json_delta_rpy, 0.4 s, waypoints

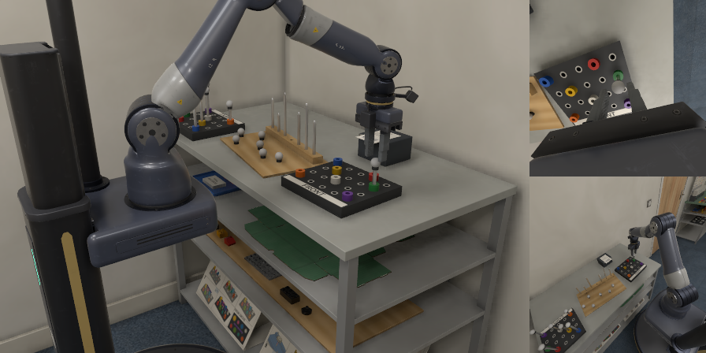R 551 -191 125, 1 1 -100, 0 -100 -1, 35. Base. Camera -286 -1011 556, 49 78 -39, 84 -54 -2

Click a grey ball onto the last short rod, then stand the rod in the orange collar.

{"arm": {"position": {"x": -4.7, "y": 75.9, "z": 36.5}}, "base": {"forward": 0.1, "left": 0.1, "turn_left": 0.0}}
